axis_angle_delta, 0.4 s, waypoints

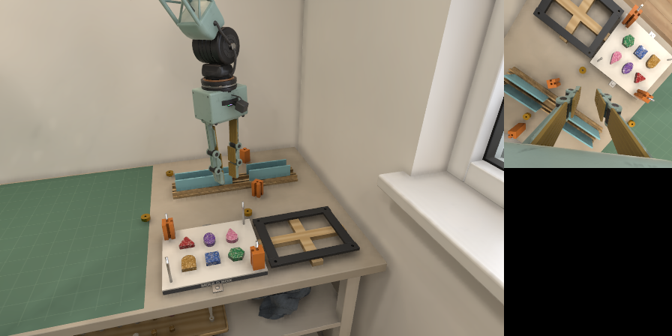R 833 31 933, -3 -4 -100, -99 12 2, 39. Base. Camera 263 -578 1404, 65 58 -48, 66 -75 -3

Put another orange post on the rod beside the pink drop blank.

position: 10.8 -1.3 -1.2; rotation: 0.13 -0.09 0.99 15.8
base: 0.0 0.0 0.0
